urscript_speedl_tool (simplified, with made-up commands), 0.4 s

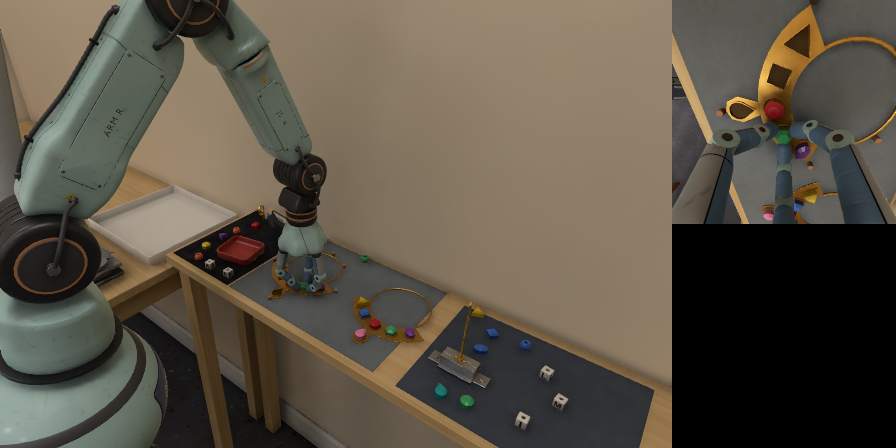R -65 592 771, 0 100 -2, 96 1 29, 17, tips 0 -16 146, 14 8 146, -15 8 146. Camera 608, 0 50 86, 100 0 0

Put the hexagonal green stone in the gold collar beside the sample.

speedl(in_tool([0.000, 0.000, -0.017, 0.00, 0.00, 0.00]), a=5)
rq_move(217)
set_thumb([0.000, -0.003, 0.000])
set_index([0.000, 0.000, 0.000])
set_middle([0.000, 0.000, 0.000])
